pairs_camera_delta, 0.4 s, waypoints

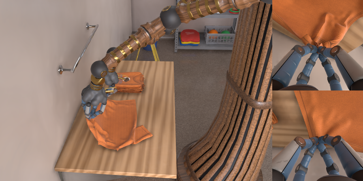R -196 20 1692, -26 78 58, -74 22 -63, 1, tips 0 -11 179, 15 1 179, 0 10 179, -16 0 179. L -234 124 1437, -24 78 58, 92 37 -13, 1, tips 0 12 179, 14 1 179, -1 -9 179, -15 0 180. Base. Camera 1080, -3 -82 -57

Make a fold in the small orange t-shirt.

R: position x=-20 y=+16 z=+14 rotation rx=-0.2 ry=+0.6 rz=-0.8 grip=-1 thumb thumb_x=+0 thumb_y=+25 thumb_z=-16 index index_x=-37 index_y=-1 index_z=-26 middle middle_x=+0 middle_y=-33 middle_z=-26 ring ring_x=+36 ring_y=+0 ring_z=-25 | L: position x=-21 y=+18 z=+16 rotation rx=+0.3 ry=-1.8 rz=+2.5 grip=-1 thumb thumb_x=+0 thumb_y=-25 thumb_z=-17 index index_x=-36 index_y=+0 index_z=-27 middle middle_x=+1 middle_y=+35 middle_z=-26 ring ring_x=+37 ring_y=+0 ring_z=-27 | base forward=+0 left=+0 turn_left=+0.0
